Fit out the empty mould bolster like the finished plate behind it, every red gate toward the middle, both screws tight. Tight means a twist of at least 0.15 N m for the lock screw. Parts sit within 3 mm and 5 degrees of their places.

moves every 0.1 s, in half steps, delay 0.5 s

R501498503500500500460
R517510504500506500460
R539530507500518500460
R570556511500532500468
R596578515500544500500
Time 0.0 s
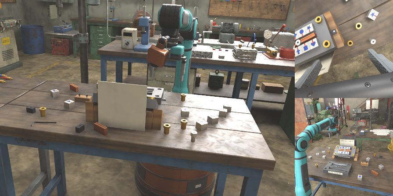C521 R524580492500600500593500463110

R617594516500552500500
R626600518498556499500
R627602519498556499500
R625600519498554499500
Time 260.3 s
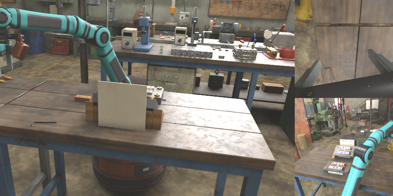C521 R353591522500600500493501600110

hold
hold
hold
hold
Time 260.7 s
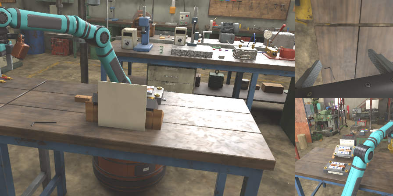C521 R353591522500600500493501600110

done
